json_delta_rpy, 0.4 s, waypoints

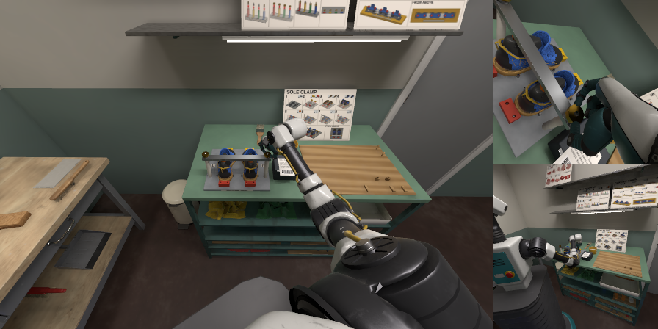R 543 -435 152, 0 1 -100, 100 -1 0, 12, tips 13 28 108, 22 67 108, 7 45 69, -10 41 62, -22 41 56. Base. Head -30 45. Camera 61 -46 710, 61 -35 -71, -50 -87 0

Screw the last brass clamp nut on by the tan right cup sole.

{"arm": {"position": {"x": 1.0, "y": 0.7, "z": -0.1}, "grip": 0.17, "thumb": {"thumb_x": 3.5, "thumb_y": -4.7, "thumb_z": -0.9}, "index": {"index_x": -4.7, "index_y": 2.4, "index_z": -0.5}, "middle": {"middle_x": 0.0, "middle_y": 0.0, "middle_z": -0.8}, "ring": {"ring_x": -0.1, "ring_y": 0.5, "ring_z": -0.3}, "little": {"little_x": 0.4, "little_y": 0.0, "little_z": -0.4}}, "base": {"forward": 0.0, "left": -0.1, "turn_left": 0.0}, "head": {"pan": 0.1, "tilt": 0.0}}
